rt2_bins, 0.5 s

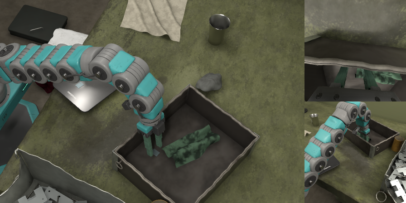R 765 -111 31, 21 -8 -98, 34 94 0, 33. Camera 930 -857 1341, -14 56 -81, 93 35 8

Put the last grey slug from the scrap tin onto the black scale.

0 129 128 118 129 130 128 151
